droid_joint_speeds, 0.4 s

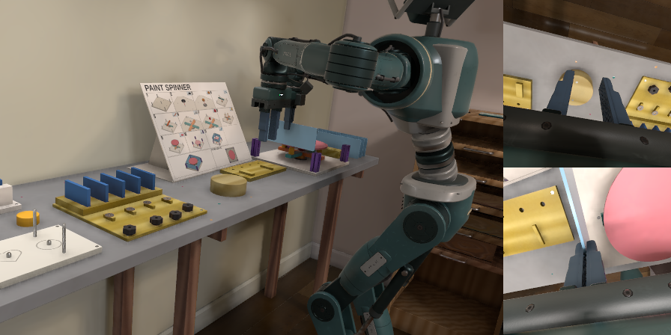R joints 79 14 -79 92 -100 98 77, 443 -2 144, 0 0 -100, -2 -100 0, 2. L joints 81 99 -77 134 94 -92 36, 280 382 179, 0 0 -100, -1 100 0, 34. Torso joints 391. Base. Camera -314 1342 389, 53 -81 -25, -81 -57 10

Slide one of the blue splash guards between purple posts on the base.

[-0.01, 0.00, -0.02, -0.02, 0.00, -0.01, -0.06, 1.00, 0.00, 0.00, 0.00, 0.00, 0.00, 0.00, 0.00, 0.69, 0.000, 0.000, 0.000, 0.000]
